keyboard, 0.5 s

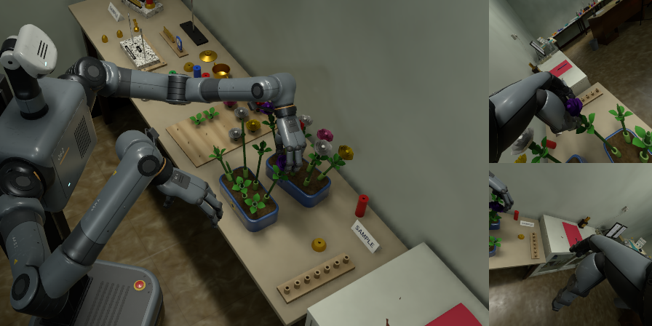R -109 1073 790, 0 100 0, 98 0 -19, 96, tips 17 -13 122, 29 106 123, 6 107 125, -18 107 121. L 130 1262 1094, -6 98 -16, -44 12 89, 39, tips 16 -18 124, 26 -74 125, 6 -75 125, -14 -43 56. Base. Camera 2333, 1 76 65, 100 -1 0

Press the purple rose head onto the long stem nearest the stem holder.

L> a2 f5 w1 x15 thumb -1 7 3 index 1 -4 1 middle 0 -4 2
